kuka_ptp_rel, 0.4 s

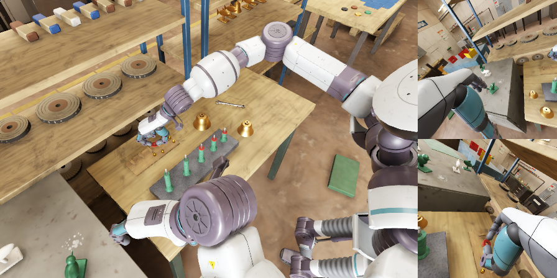R joints 126 29 -108 89 -109 47 -133, 862 -4 157, 1 1 -100, 91 41 1, 7, tips 24 38 134, 27 74 136, 9 56 78. L joints 107 75 -44 123 75 -102 54, 594 399 437, 0 -1 -100, -97 -24 0, 119, tips 21 14 152, 30 -130 154, 6 -130 154. Torso joints 437. Base. Camera 445 544 992, 20 -61 -77, -94 -34 3

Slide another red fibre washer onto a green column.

R: PTP_REL {A1 1.67, A2 2.81, A3 0.36, A4 8.52, A5 -3.43, A6 2.99, A7 6.16}
R: GRIP(0.0)
L: PTP_REL {A1 -0.03, A2 0.03, A3 -0.01, A4 -0.05, A5 0.00, A6 0.07, A7 -0.05}
